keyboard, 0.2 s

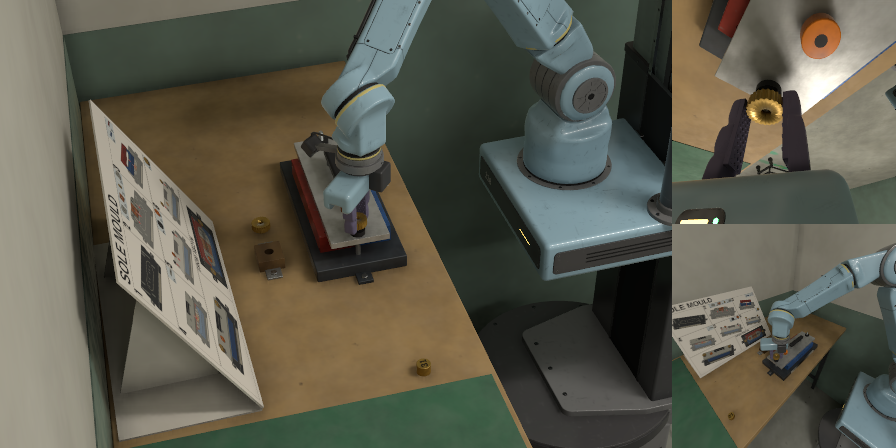R -8 1016 1326, -1 100 0, 46 1 89, 29. Base. Camera 1106, -3 62 79, 100 4 0

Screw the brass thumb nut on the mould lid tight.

> d4 s3 e22 x4
